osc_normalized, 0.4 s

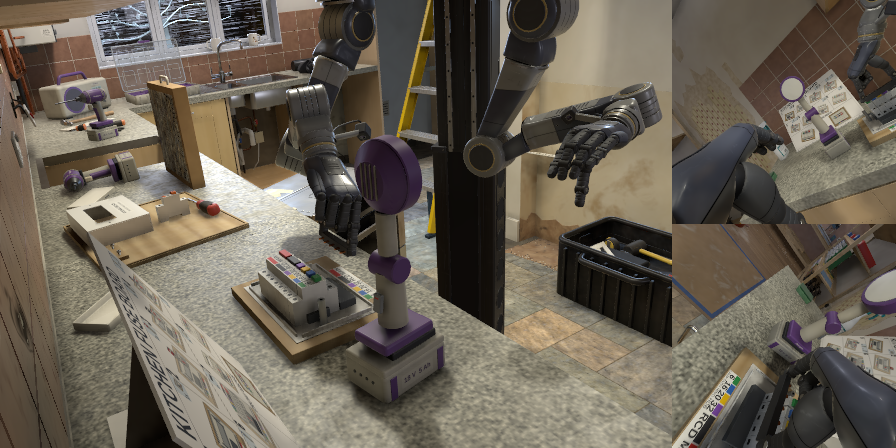R 511 -16 1036, 19 -11 -98, 49 87 0, 59, tips 16 -4 124, 15 94 127, 6 45 62, -10 43 56, -22 42 50. L 317 310 1090, 62 -17 -77, -74 21 -64, 96, tips 15 12 123, 21 -106 124, 4 -106 125, -13 -107 122, -28 -104 102. Base. Camera 1220 451 1402, -78 -51 -37, -51 85 -10

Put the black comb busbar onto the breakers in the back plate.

[0.019, -0.012, -0.341, 0.003, -0.007, 0.000, 0.09, -0.006, 0.001, 0.000, 0.000, 0.006, 0.000, 0.000, 0.000, 0.000, 0.000, 0.000, 0.000, 0.000, 0.000, 0.000, 0.000, 0.000, 0.000, 0.000, 0.000, 0.000, -1.00, 0.000, 0.000, 0.000, 0.000, 0.000, 0.000, 0.000, 0.000, 0.000, 0.000, 0.000, 0.000, 0.000, 0.000, 0.000, 0.000, 0.000, 0.000]
